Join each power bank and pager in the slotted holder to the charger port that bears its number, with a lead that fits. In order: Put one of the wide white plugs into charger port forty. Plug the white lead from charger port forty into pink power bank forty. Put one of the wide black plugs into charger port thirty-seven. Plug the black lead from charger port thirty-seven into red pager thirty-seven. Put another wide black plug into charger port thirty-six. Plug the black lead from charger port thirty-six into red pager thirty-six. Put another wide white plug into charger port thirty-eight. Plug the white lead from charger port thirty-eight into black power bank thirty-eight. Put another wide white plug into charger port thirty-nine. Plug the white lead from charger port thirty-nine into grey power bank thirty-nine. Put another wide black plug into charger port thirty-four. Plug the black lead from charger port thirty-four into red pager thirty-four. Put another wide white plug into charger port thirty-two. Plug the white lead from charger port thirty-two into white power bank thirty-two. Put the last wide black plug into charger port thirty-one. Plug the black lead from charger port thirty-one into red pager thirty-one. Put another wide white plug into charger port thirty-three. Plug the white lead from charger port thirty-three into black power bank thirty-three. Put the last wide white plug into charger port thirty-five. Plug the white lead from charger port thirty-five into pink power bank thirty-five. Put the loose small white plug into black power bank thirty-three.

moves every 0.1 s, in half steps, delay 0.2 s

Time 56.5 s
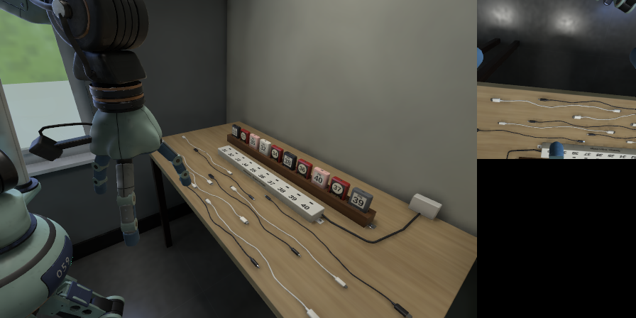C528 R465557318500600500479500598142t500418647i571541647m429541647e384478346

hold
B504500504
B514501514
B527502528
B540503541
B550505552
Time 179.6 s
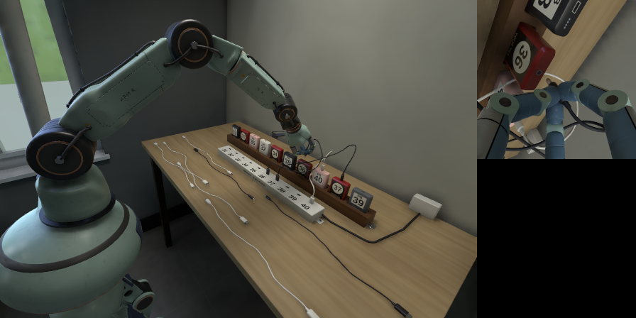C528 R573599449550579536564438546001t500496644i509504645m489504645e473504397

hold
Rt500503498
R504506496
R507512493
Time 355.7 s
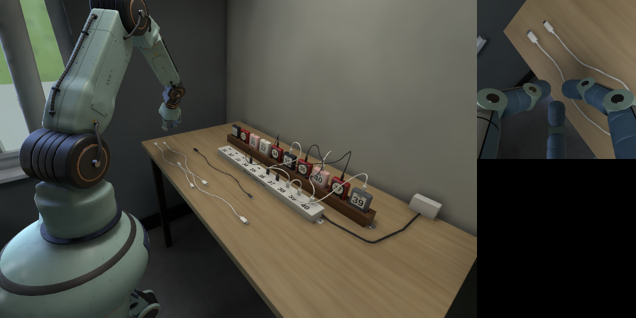C528 R417598509467581549563557447014t500485647i513507646m487508646e428491416

R430568546506516520500
R441580540504514518500
R451590536504514516500
R465572524503510511500
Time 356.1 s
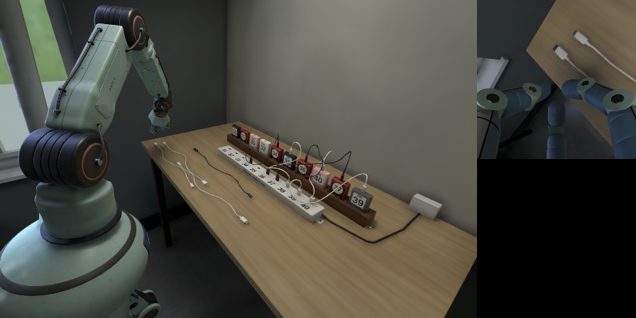C528 R400611519462574555547567443014t500485647i513507646m487508646e422503427

R485536513
hold
hold
hold
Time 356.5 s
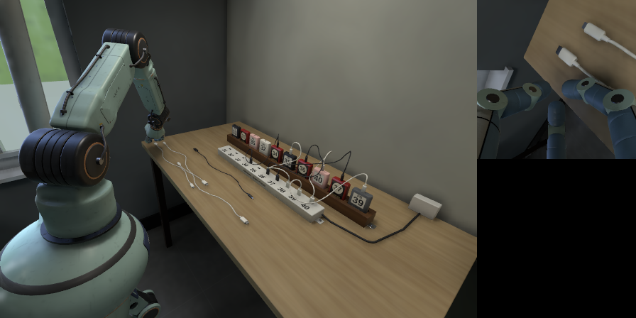C528 R394623524461571558539570441014t500485647i513507646m487508646e420510433

hold
hold
hold
hold
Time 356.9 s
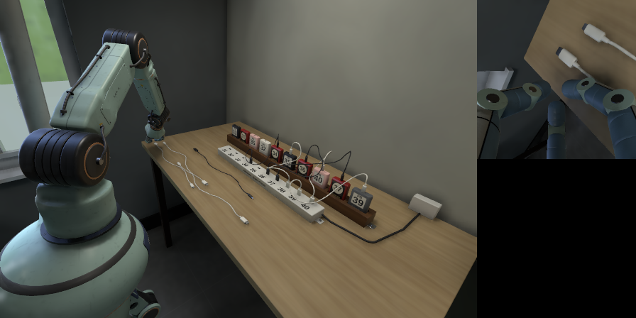C528 R394623524461571558540570441014t500485647i513507646m487508646e420510433

R506526531500496500500
R510550555500494500500
R507548541500496500500
R502528516
R500514503
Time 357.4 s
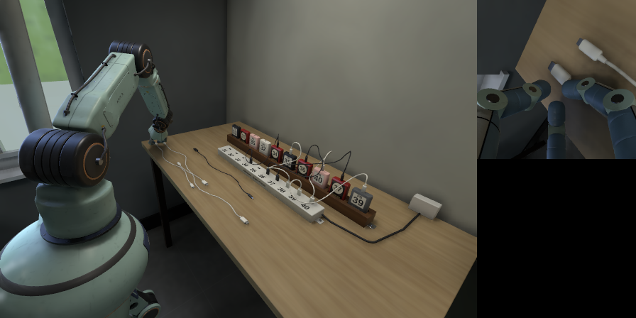C528 R395630532459571557541570442014t500485647i513507646m487508646e421520438

R499512501
R500510503
R499506504
R497502503
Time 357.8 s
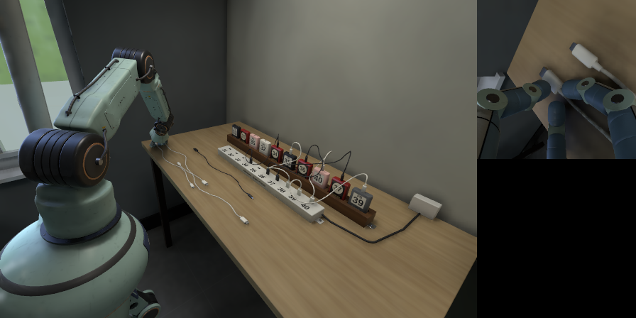C528 R395633532459571557541570442014t500485647i513507646m487508646e421523439

R497502503
R497502503
R497502503
R499504501
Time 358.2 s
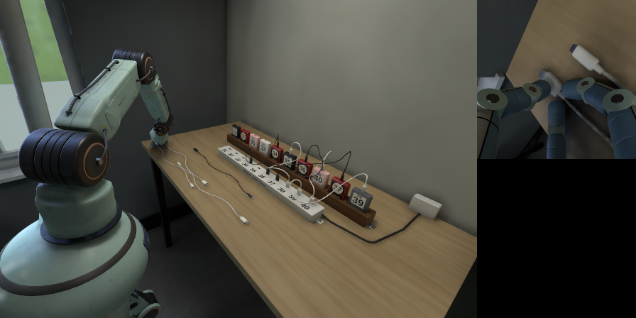C528 R395633533459571557541570442014t500485647i513507646m487507646e421523440

R499506501
Ri500502501m499501501
hold
Rm499502501
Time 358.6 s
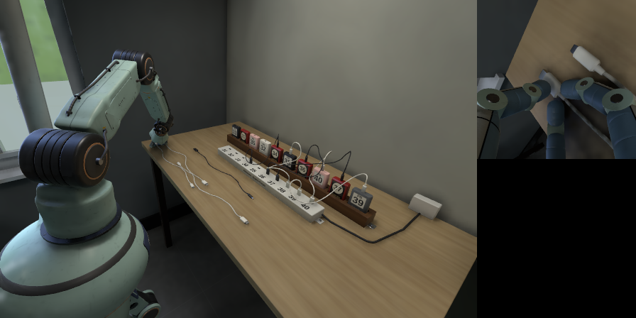C528 R395633533459571557541571442012t500485647i512506646m488506646e421524440

Ri501503501m499503501
R500506500t500505500i496500501m503500501
R499508501i496499501m504499501
R500510503t500505500i496499500
Rt500505500i495499500m504499500
R499508501t500505500i496500501m505500501
R499508501t500506500i500502501m501503501
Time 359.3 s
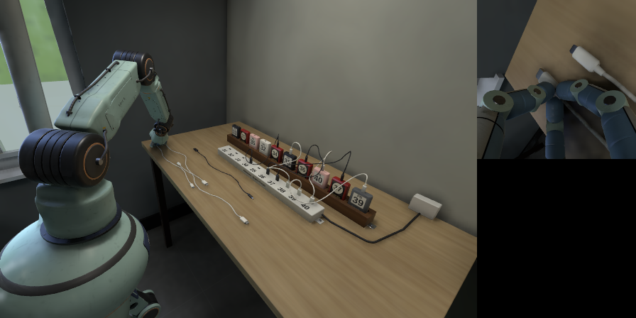C528 R395634533459571557541571442003t500490647i508502646m491502646e421524440

Rt500508496i492498496m509498496
Rt500509495i490497495m510497495
hold
hold
R499506501
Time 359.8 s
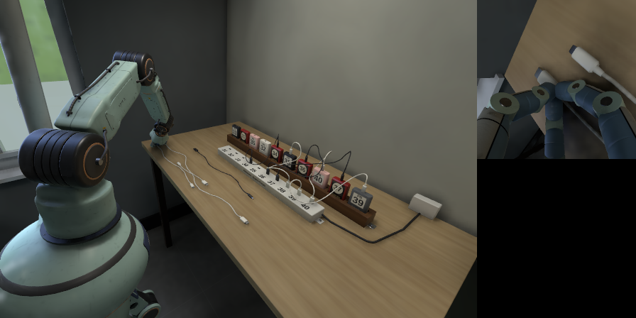C528 R395634533459571558541571443000t500492648i508502647m492501647e421525440

R499500501
R499494501
R499484501
R500476500
R501466499
R500458500
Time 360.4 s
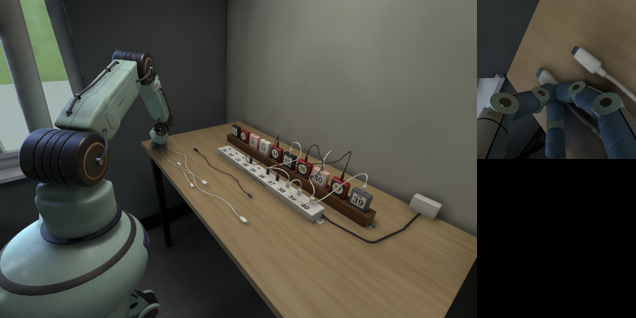C528 R394632533459571557541571442000t500493647i507503647m493503647e421522439

R500450500
R500452500
R500470500
hold
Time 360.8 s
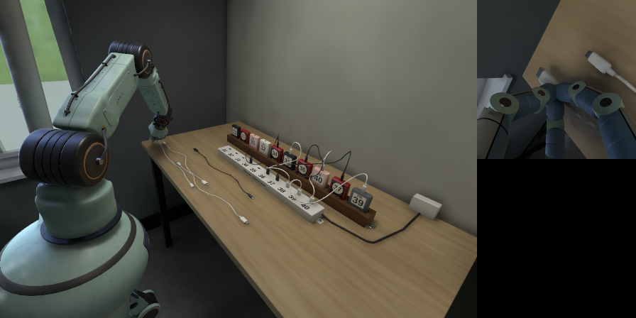C528 R395624533459571557541571442000t500493647i507503647m493503647e421517437

hold
hold
R514488480498490487500
R528476460496480476500
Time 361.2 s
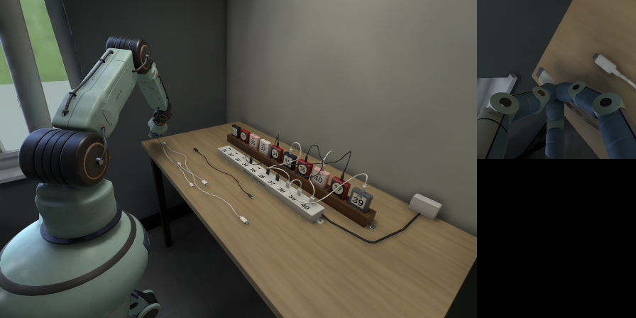C528 R395620533459571557541570442000t500493647i507503647m493503647e420515435

R535470453495476470500
R535472453495478470500
R534472454494478469500
R534474454494478469500
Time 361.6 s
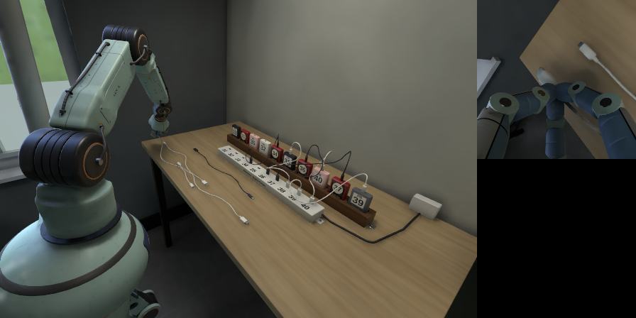C528 R400616525464579550560561448000t500493647i507503647m493503647e422508431

R535474456494476469500
R538474456494476469500
R542476460494478469500
R546480464494478469500
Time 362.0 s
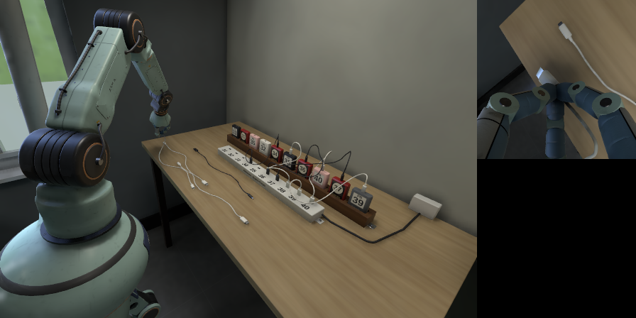C528 R408610515475587542580543458000t500493647i507503647m493503647e422499425

R553482468494478469500
R556482474493478470500
R563484478493478470500
R571488482494478469500
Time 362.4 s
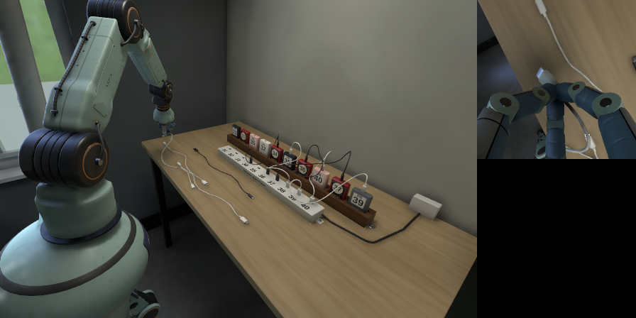C528 R421605507491593535594519473000t500493647i507503647m493503647e423492418

R573490485494478469500
R575490487494476469500
R573490488495478470500
R573492488494478469500
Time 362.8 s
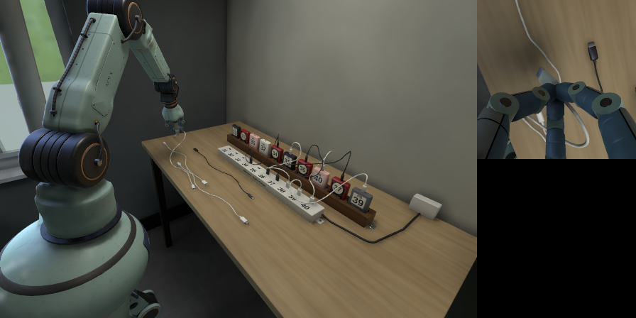C528 R437603503507595531599496489000t500493647i507503647m493503647e426490415

R575492487494478469500
R575490487495478470500
R573490488495478470500
R575490487495478468500
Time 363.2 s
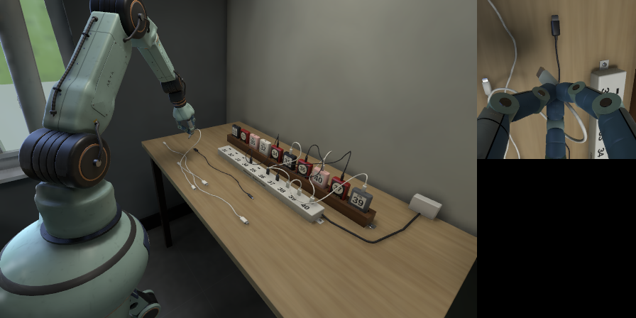C528 R452601501521593530597477505000t500493647i507503647m493503647e428490414

R575492487495478468500
R576494488495480470500
R582502491495478470500
R586512492495478470500
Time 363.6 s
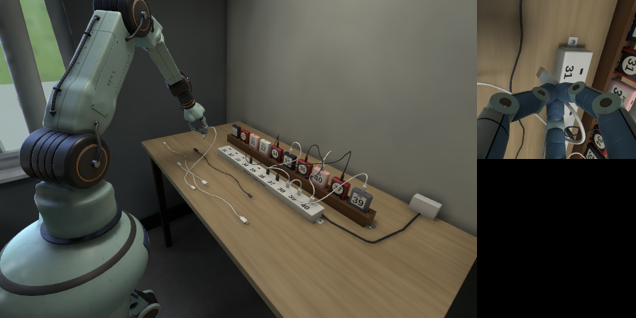C528 R468599498536588531587456521000t500493647i507503647m493503647e431489413

R590528496495480470500
R593544502496482473500
R588558508497484477500
R579562511498488482500
